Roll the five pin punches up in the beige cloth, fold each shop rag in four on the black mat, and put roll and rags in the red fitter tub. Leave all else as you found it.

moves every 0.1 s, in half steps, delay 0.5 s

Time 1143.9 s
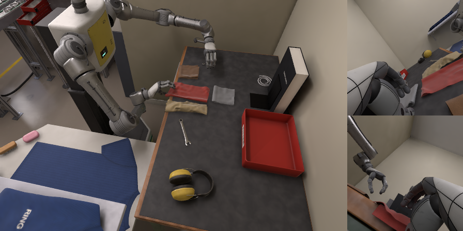C551 R496721482595531510531405503058t512509634i524580635m507587635r488586631e435696397 L556701513503584445496555584029t515472634i524427635m507427635r489426631e481666606

Rt496479504
Rt498490501
Rt500499499
Rt501504499i500499500m500499500r500498500
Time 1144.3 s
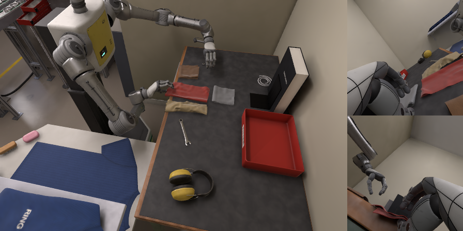C551 R494720482594531510531405503029t516532632i525575634m507579634r489580631e435696397 L556701513503584445496555584029t515472634i524427635m507427635r489426631e481666606

Rt501506499m500500501r500496500
R497498499t501510499i499497500m500499500r500495500
Rt500501500i500499500m500499500r501500500
Rt500503500i500498500m500498499r500498500
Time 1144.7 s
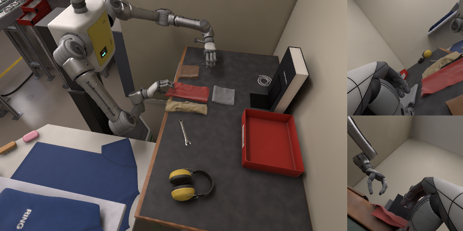C551 R494720482594531510531405503047t513518634i525582635m507581635r488582631e435696397 L556701513503584445496555584029t515472634i524427635m507427635r489426631e481666606

Rt500498501i500500501m500499500r500501500
R497498499t500501500i500499500r500498500
Rt500507499i500496499m500498500r500496500
Rt500501500i500497500r500498500
R496496500i500499500m500499500r500498500
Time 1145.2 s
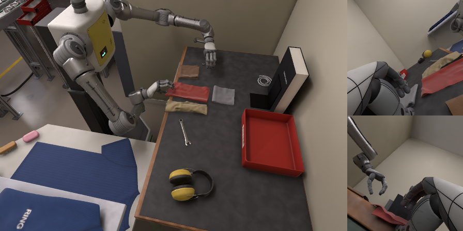C551 R494720482594531510531405503039t514525633i525580635m507580635r489579631e435696397 L556701513503584445496555584029t515472634i524427635m507427635r489426631e481666606

Rt500504500i500497500m500498500r500498500
R497498497t501511498i499493499m500497500r500497500
Rt500499500i500499500m500499500r500499500
R497498499t499497501i500500501m500497501r500501500
Rt499499501i500501500m500499500r500498500
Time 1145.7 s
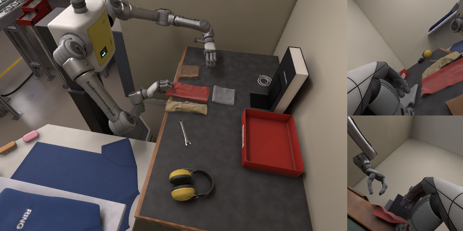C551 R494720482594531510531405503033t515528633i525576635m507578635r489575631e435696396 L556701513503584445496555584029t515472634i524427635m507427635r489426631e481666606

Rt500499501r500499500
R497496499t500501500i500498500m500497500
Rt500505499i500497500m500497500r500497500
Rt500501500i500501500m500499500r499500500
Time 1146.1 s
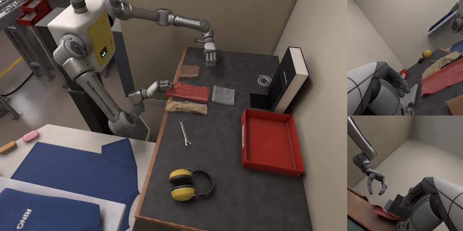C551 R494720482594531510531405503027t515531633i524573635m507576635r489573631e435696396 L556701513503584445496555584029t515472634i524427635m507427635r489426631e481666606

Rt500501500i500498500m500498500r500499500
Rt500501500m500499500r500497500
Rt500507498i500495499m500497499r500495500
Rt500500501i500499500m500499500r500499500
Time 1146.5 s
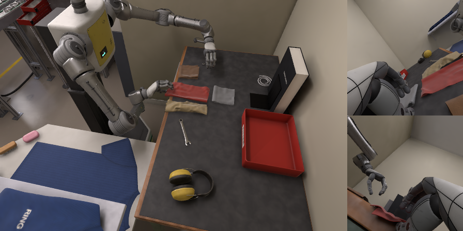C551 R494720482594531510531405503027t515529634i524573635m506573635r489572631e435696396 L556701513503584445496555584029t515472634i524427635m507427635r489426631e481666606

Rt500501500i500499500m500499500r500499500
R497498497t500506499i500497500m500498500r500498500
Rt501515496i499492498m500495499r500496500
R497498499t501515496i499492498
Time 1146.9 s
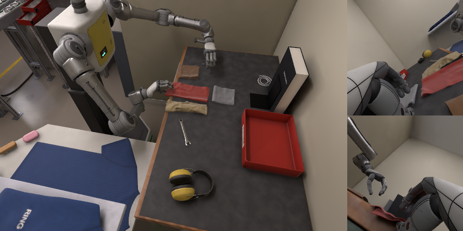C551 R494720482594531510531405503021t516533634i524570635m506571635r489569631e435696396 L556701513503584445496555584029t515472634i524427635m507427635r489426631e481666606

Rt500508498m500496499r500497500
R499496498t499505498i500496499m500496499r500497500
R497494499t499505498i500496499
R496498500t500512495i499492498m500495499r500498500
R496504500t501514494i499491497
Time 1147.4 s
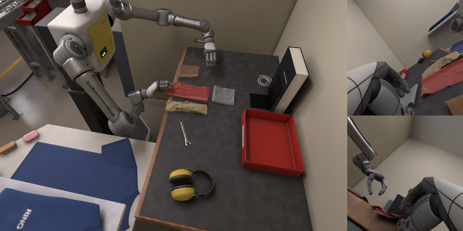C551 R494720482594531510531405503007t517542632i524564634m506567635r489565631e434696396 L556701513503584445496555584029t515472634i524427635m507427635r489426631e481666606

Rt501514494i499491497m500495499r500498500
Rt501515494i499490497r500498500
Rt501515494m499495498
Rt501516494m499494498r500498500
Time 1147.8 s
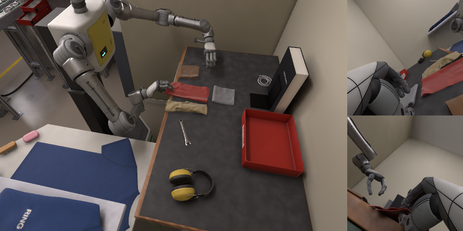C551 R494719482594531510531405503000t518546631i524562634m506563634r489562631e434696396 L556701513503584445496555584029t515472634i524427635m507427635r489426631e481666606

Rt501517493i499489496r500498500
Rt501517493
Rt501517492i499488495m500494497
Rt501517492r500499500
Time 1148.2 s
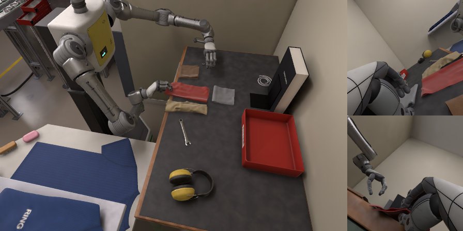C551 R493720482594531510531405503000t518546631i524561634m506562634r489560631e434696396 L556701513503584445496555584029t515472634i524427635m507427635r489426631e481666606

Rt501517492m500493497
Rt501517492
Rt501517493
Rt501517492
Rt501517492
Rt501518492
Rt501518492
Rt501517492
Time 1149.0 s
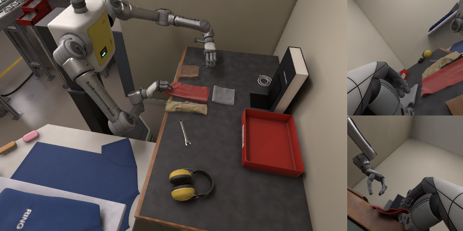C551 R493720482594531510531405503000t518547632i525561634m506561635r489557631e434696396 L556701513503584445496555584029t515472634i524427635m507427635r489426631e481666606

Rt501517492
Rt501517492
Rt501517492
Rt501517492
Rt501517492
Rt501517492
Rt501517492
Rt501517492
Rt501517492
Rt501517492
Rt501517492
Rt501517492
Rt501517492
Rt501517492
Rt501517492
Rt501518492
Rt501518492
Rt501517492
Rt501517492
Rt501517492
Rt501518492
Rt501518492
Rt501517492
Rt501517492
Rt501517492
Rt501518492
Rt501518492
Rt501517492
Rt501517492
Rt501517492
Rt501518492
Rt501518492
Rt501517492
Rt501517492
Rt501517492
Rt501518492
Rt501518492
R497496497501500502500t501517492
R498490496502500505500t501517492e508490494
R501482497502500510500t501517492
R505478496504500514500t501518492
R506472495504500518500t501518492
R510466493505500520500t501517492
R513466494506500522500t501517492
R518466492506500522500t501517492
R521466493506500522500t501518492e518468481
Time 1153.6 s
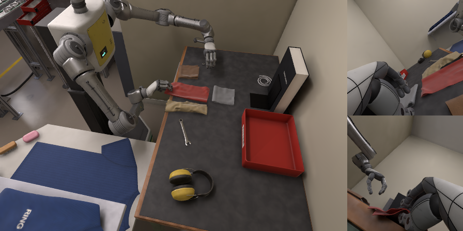C551 R494718482592537510537407502000t518547632i525561634m506561635r489557631e435694394 L556701513503584445496555584029t515472634i524427635m507427635r489426631e481666606

R524466491506500523500t501518492e521466484
R525470493506500523500t501517492e517468484
R527472492506500522500t501517492e516470486
R526472490506500522500t501517492e518466485
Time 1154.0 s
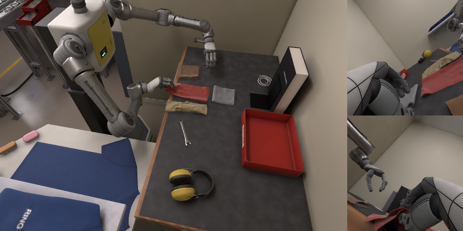C551 R497712480585551512551414499000t518547632i525561634m506561635r489557631e436689389 L556701513503584445496555584029t515472634i524427635m507427635r489426631e481666606

R528472489506500523500t501517493i497488496e518464487
R531476490506500523500t501517493e518464487
R533480490506500522500t501517492e519464489
R534484489506500522500t501518492i498487495r500499500e519462489
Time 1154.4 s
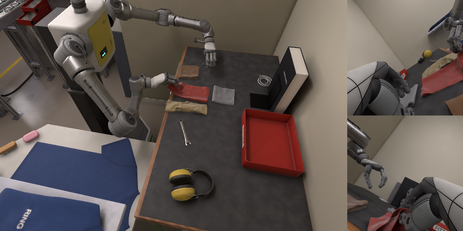C551 R502706479575564515566425495000t518547632i525561634m506561635r489557631e440682386 L556700513503584445496555584029t515472634i524427635m507427635r489426631e481666606

R536486488506502523500t501519492e517462490
R536488488506502523500t501518492e517460490
R536490488506500523500t501519492e517458490
R535490486506500522500t501519492i499487495m500493498e518458492
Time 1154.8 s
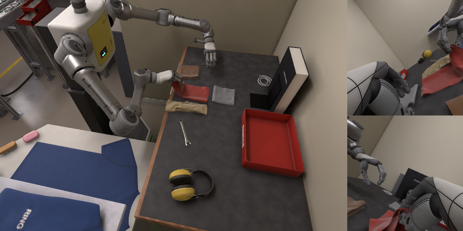C551 R510701477561577518579440492000t518546632i524560635m506561634r489557631e444675383 L556701513503584445496555584029t515472634i524427635m507427635r489426631e481666606

R535492486506500522500t501519492
R534496489504500523500t502519492r500499500
R534498489504500523500t502519492i498486495m500493497
R533502490505500524500t502520491
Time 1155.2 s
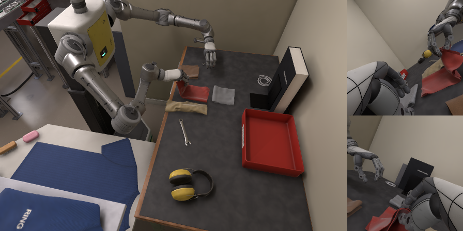C551 R517700475548585521588453489000t518546632i524560635m506561634r489556631e448666381 L556701513503584445496555584029t515472634i524427635m507427635r489426631e481666606

R531504490502502523500t502520491m500492496r500499500
R531506490502502523500t502520491e526460513
R529508491502500523500t502520491
R528508489500500524500t502520491
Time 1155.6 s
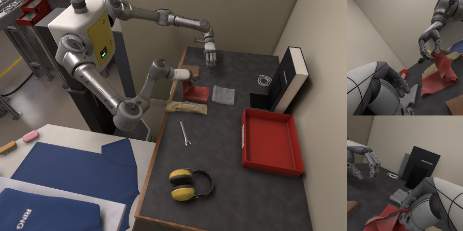C551 R524699473533591525594470488000t518547633i525560635m506560635r489556631e451658380 L556701513503584445496555584029t515472634i524427635m507427635r489426631e481666606

R526510490500502524500t502520491 L497498499
R525510493502502523500t502520491
R525510493502502523500t502520491
R523512492500502524500t502520491
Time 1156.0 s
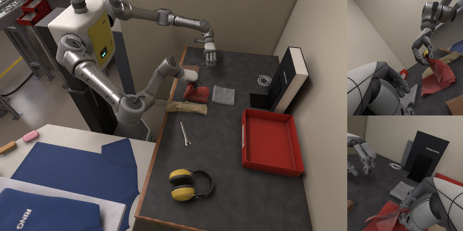C551 R531701471515595527598488487000t518546633i525560635m507560635r489555631e456650382 L556700513503584445496555584029t515472634i524427635m507427635r489426631e481666606

R523512492499502522500t502520491
R521514493499502522500t502520491
R521514493499502522500t502520491
R519512494502504523500t502520491
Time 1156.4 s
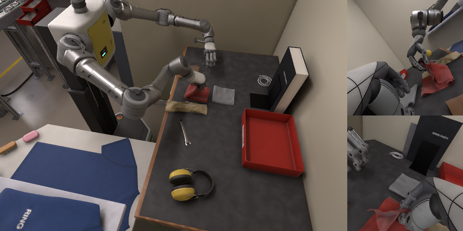C551 R537705469498596528599506486000t518546633i525560635m507560635r489555631e461645386 L556701513503584445496555584029t515472634i524427635m507427635r489426631e481666606

R515510495502504523500t502520491
R512510497499504522500t502520491
R511508495499504522500t502520491
R508508494498502521500t502520491
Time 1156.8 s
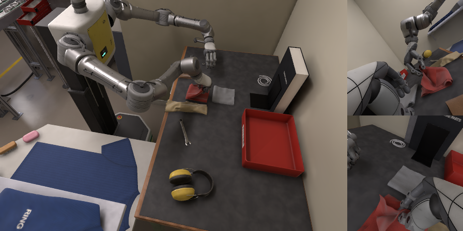C551 R541708468481594528596524485000t518546633i525560635m507560635r489555631e466641393 L556701513503584445496555584029t515472634i524427635m507427635r489426631e481666606

R505506496499502516500t502520491e521496541
R504504498500502513500t502520491
R501500497500502509500t502520491
R497500499500502504500t502520491
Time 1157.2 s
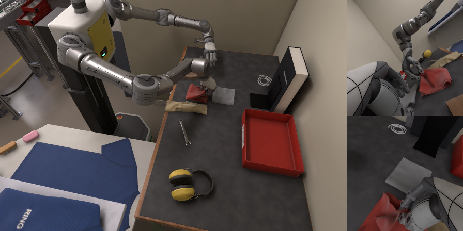C551 R544711467465589530589541483000t518546633i525559635m507560635r489555631e470640401 L556701513503584445496555584029t515472634i524427635m507427635r489426631e481666606

Rt502520491
Rt502520491
Rt502520491
Rt502520491
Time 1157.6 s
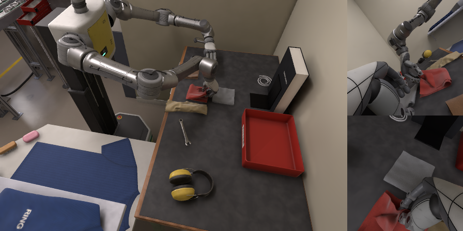C551 R546712467454583531583553481000t518546633i525559635m507560635r489555631e473639407 L556701513503584445496555584029t515472634i524427635m507427635r489426631e481666606

Rt502520491
Rt502520491
Rt502520491
R497498497t502520491
R496498495t502520491
Rt502520491
Rt502520491
Rt502520491
Rt502520491
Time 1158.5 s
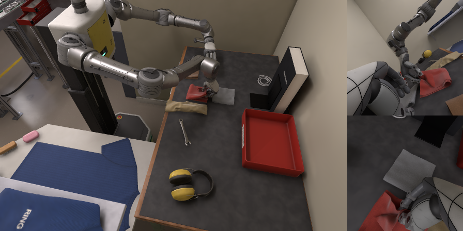C551 R546712467454583531582553481000t518546633i525559635m507560635r489555631e473639407 L556701513503584445496555584029t515472634i524427635m507427635r489426631e481666606

R499498498t502519492
R501498497t500511496i498492497m499496498r500503500
R503500497t499497500i499501499m499502499r500508500
Rt498490501i499505500m500505500r500510500
R501500497t498489501i500506500m500505500r500508500
Rt498491502
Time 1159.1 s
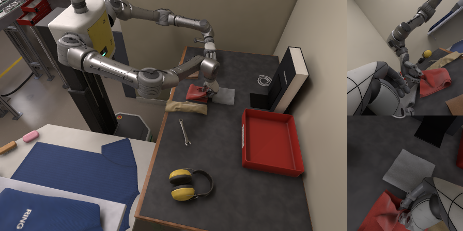C551 R546712467454583531582553481000t518546633i525559635m507560635r489555631e473640407 L556701513503584445496555584029t515472634i524427635m507427635r489426631e481666606

R499498498499498498500t499496501r500502500
R502498499498498495500t500498500i500501500m500502500r500502500
R502498499495498489500t500499500i500502500m500502500r500503500
R499496498496498486500t500498500m500503500r500503500
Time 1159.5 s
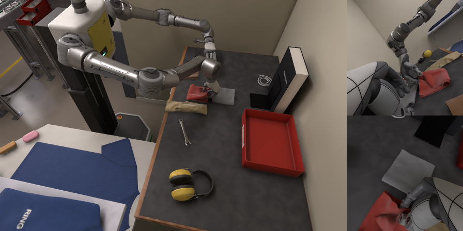C551 R547713466454583531582553481005t517541633i524562635m506563635r489563631e474640408 L556701513503584445496555584029t515472634i524427635m507427635r489426631e481666606

R499496498496498486500i500502500
R501496497496498486500t500497500i500503500m500503500r500503500
R500496500496498486500i500502500m500501500r500502500
R500496500495496485500t499496500i500503500m500503500r500503500
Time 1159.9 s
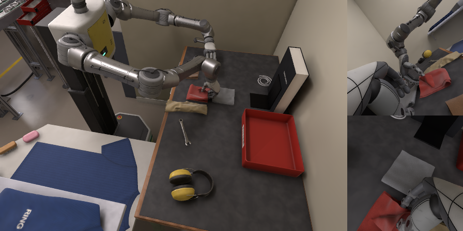C551 R548713466456585529584551481015t516535634i525566635m507566635r489567631e473640407 L556701513503584445496555584029t515472634i524427635m507427635r489426631e481666606

R499496498494496483500t500498500m500502500
R497496499494496483500t499497500i500504500m500504500r500503500
R497496499494496483500t500499500i500502500m500502500r500501500e497500493
R497496499494496483500t499496500i500504500m500504500r500504500
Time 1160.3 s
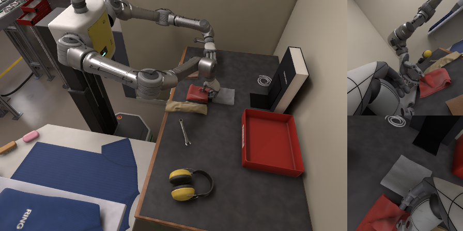C551 R549712466465590525590540481022t515532634i525570635m507570635r489570631e472639404 L556701513503584445496555584029t515472634i524427635m507427635r489426631e481666606

R500494500494496483500t500498500i500501500m500501500r500502500
R498496501496496482500t499495500i500504500m500504500r500505500
R496496502495496480500t500499500i500501500m500501500r500501500
R496496500493496479500t499496500i500504500m500504500r500504500
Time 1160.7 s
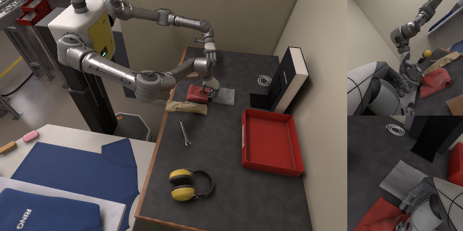C551 R550712466475595520594529482027t515529634i525573635m507573635r489573631e471639401 L556701513503584445496555584029t515472634i524427635m507427635r489426631e481666606

R496494500493496479500t500499500i500501500m500501500r500501500
R494494501495496480500t499495500i500504500m500504500r500504500
R494494501495496480500t500499500i500501500m500501500r500501500
R494496501494494481500t499496500i500504500m500504500r500504500
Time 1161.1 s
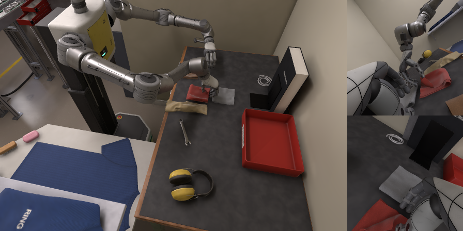C551 R551712466488598515598515484034t514526634i525576635m507576635r488577631e469641398 L556701513503584445496555584029t515472634i524427635m507427635r489426631e481666606

R495496502494494481500t500499500i500501500m500501500r500501500e497510497
R495494502495494480500t499496500i500504500m500504500r500504500
R492494502494494478500t500499500i500501500m500501500r500501500
R492494502493496479500t499496500i500504500m500504500r500504500
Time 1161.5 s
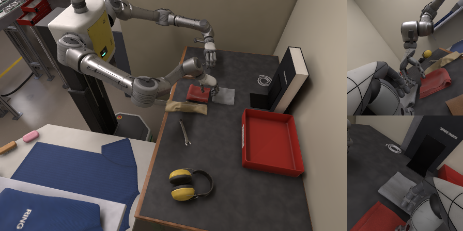C551 R551711466503599510599499486040t514522634i525579635m507579635r488580632e467644396 L556701513503584445496555584029t515472634i524427635m507427635r489426631e481666606

R494494501494496483500t499496500i500504500m500504500r500504500
hold
hold
hold
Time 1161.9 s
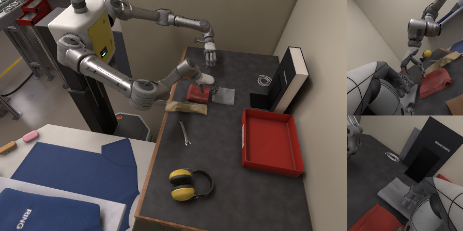C551 R551710467517598506598483491046t513520634i525582635m507582635r488583632e465647394 L556701513503584445496555584029t515472634i524427635m507427635r489426631e481666606

hold
R493490494500498500500 L497494497
R489480490498494501500 L495490498
R484468485497492503500 L494486496
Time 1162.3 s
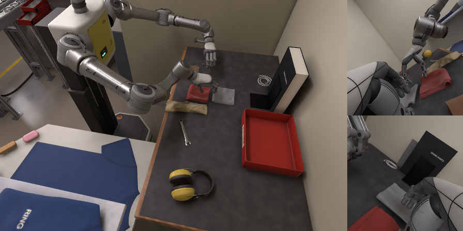C551 R550709467527596503596474494054t513516634i525586635m507586635r488587632e464649393 L556701513503584445496555584029t515472634i524427635m507427635r489426631e481666606

R481458482498490505500 L493482494498500501500
R477448478497486508500e490442469 L493478494496500500500
R472444473495482509500e487434466 L492474493
R473448475495480509500e482436466 L492474493497500499500
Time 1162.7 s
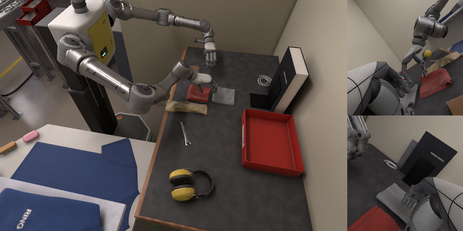C551 R550707466526596503596474496055t513515634i525586635m507586635r488587632e464647391 L555700513503584445496555584029t515472634i524427635m507427635r489426631e481666606

R474456477495480509500t500499500i500501500m500501500 L492478493497500499500
R476466476498480510500t499496499i500504500m500504500r500504500 L491480491
R477472478497480508500t499492499i500508500m500507500r500508500 L491480491498500501500
R477474480497478508500t498490500i500510500m500510500r500510500 L491480491496500502500
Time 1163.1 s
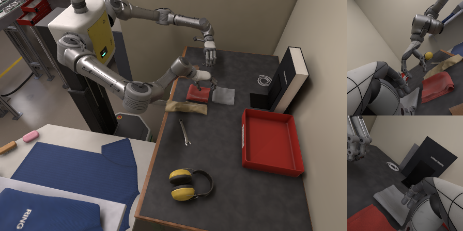C551 R544696461521598503597479509055t513515634i525586635m507587635r488587632e461636384 L554695512503582443496557582029t515472634i524427635m507427635r489426631e481665607

R476476480497476508500t498489500i500511500m500511500r500511500 L490480492
R476476482498474505500 L490482492497500499500
R476478482498474505500 L490482492
R478478481499474507500 L490482492
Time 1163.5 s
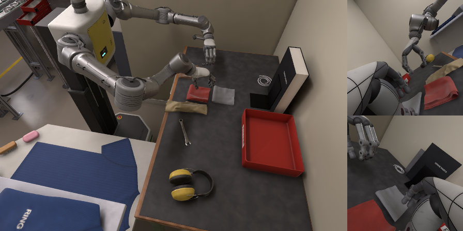C551 R540690457515599503596485522062t512512634i525590635m507590635r488591632e456625378 L553691510503582442496558582029t515472634i524427635m507427635r489426631e481664608

R478478481499474507500e484444494 L491482489498502501500
R477482484498472505500 L491482489
R480482485498472505500 L491482491e505490498
R480484485498472505500 L490484492499500498500e506490499
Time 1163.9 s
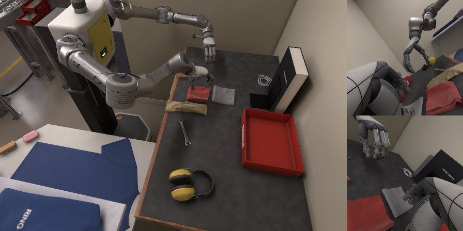C551 R534685453509600503590490543083t511501634i525601636m507601635r488601632e451617374 L551687508503581441496559580029t515472634i524427635m507427635r489426631e481663609

R480484485500470504500 L489484490
R480486485500470504500 L489484490
R481486487500472504500 L489484490497500499500
R482488489498472505500 L489488490
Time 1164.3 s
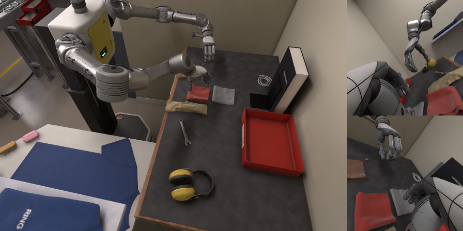C551 R530681449505600503579494561084t510501634i525601635m507601635r488601632e448605372 L550684506502580440497560580029t515472634i524427635m507427635r489426631e481662609

R481490491498470505500 L490488487498502501500
R481492491498470505500 L490488487
R483494492499472507500 L488488488
R486494493499474507500e512520503 L489490490
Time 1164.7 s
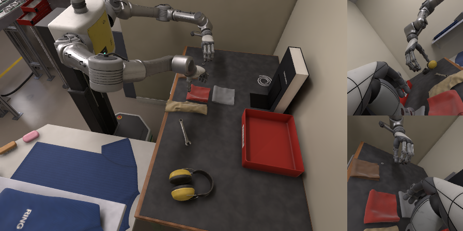C551 R526678446501600504564496577084t510501634i525601635m507601635r488601632e445597373 L548681504503579439497561579029t515472634i524427635m507427635r489426631e481660610

R488496497498478505500 L490492492
R490498498499484503500 L491494495
R493500499499490503500 L494496496
hold
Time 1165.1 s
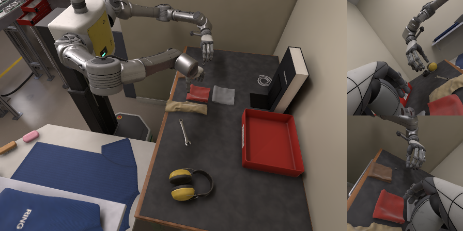C551 R523677444498600503548498588084t510501634i525601635m507601635r488601632e445601371 L546679502502579439498561579029t515472634i524427635m507427635r489426631e482660609

hold
R496498500
R496498500
Li500499500
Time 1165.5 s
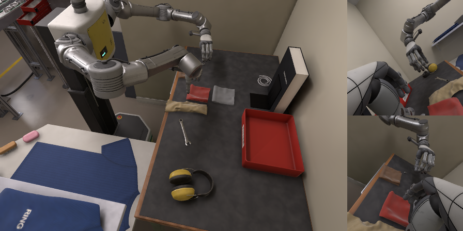C551 R521677444495600502536500593084t510501634i525601635m507601635r488601632e446603372 L545678500502579439498561579029t515472634i524427635m507427635r489426631e482659609

Lt501493500i501488502m500494502r500499500
Lt505469496i503461498m500476505r499487502
Lt511444484i504436483m499440498r497455499
Lt513436471i503438473m498424481r494436488
